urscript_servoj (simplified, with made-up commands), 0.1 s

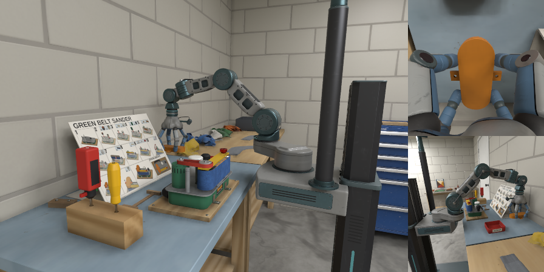R joints 36 -40 39 73 -1 67 -47, 668 -60 87, 0 0 -100, 62 78 1, 80, tips 0 -49 157, 50 0 157, 0 50 157, -50 0 157. Torso joints 573. Base. Camera -93 1059 370, 45 -88 -17, -89 -46 1
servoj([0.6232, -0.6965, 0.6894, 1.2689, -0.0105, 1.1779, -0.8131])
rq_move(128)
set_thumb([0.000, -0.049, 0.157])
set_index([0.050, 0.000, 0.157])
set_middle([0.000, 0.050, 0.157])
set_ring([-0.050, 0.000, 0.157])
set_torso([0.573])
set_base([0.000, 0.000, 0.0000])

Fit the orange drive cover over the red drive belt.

servoj([0.6401, -0.7687, 0.5469, 1.3811, -0.0107, 1.2134, -0.7592])
rq_move(151)
set_thumb([0.000, -0.042, 0.155])
set_index([0.037, 0.000, 0.154])
set_middle([0.000, 0.037, 0.155])
set_ring([-0.037, 0.000, 0.154])
set_base([0.000, 0.000, -0.0005])
